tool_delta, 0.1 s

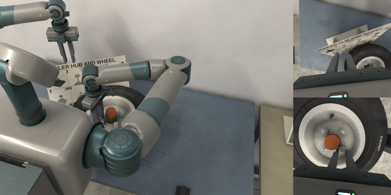R -212 925 756, 0 100 0, -42 0 -91, 25. L -365 764 986, 0 100 0, 100 0 6, 27. Base. Camera 1086, 0 72 69, 100 -1 0

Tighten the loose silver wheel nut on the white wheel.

R502505500500500432500 L500500500 B500500500
